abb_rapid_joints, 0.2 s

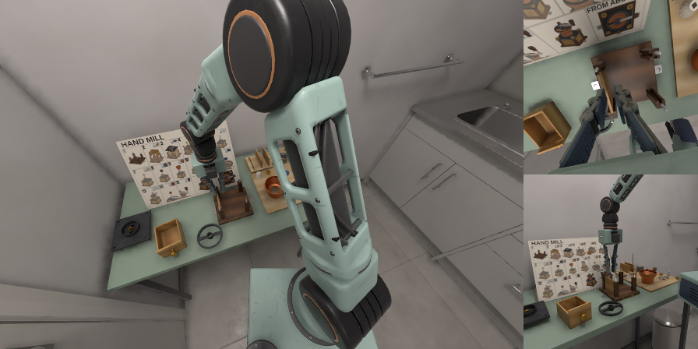R joints -33 28 9 108 -6 44 27, 387 305 131, 1 0 -100, 33 -94 0, 18. Torso joints 379. Base. Camera -4 135 690, 64 0 -77, 0 -100 0
MoveAbsJ [-33.2,27.9,9.1,107.7,-6.4,44.3,26.6], vmax, fine, tool0;
g_MoveTo 18.0;
Set_torso [378.6];
Set_base [0.0,0.0,0.0];

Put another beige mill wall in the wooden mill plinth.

MoveAbsJ [-28.4,27.6,8.9,103.1,-5.7,49.2,20.7], vmax, fine, tool0;
g_MoveTo 26.0;
Set_base [-0.1,0.1,0.0];
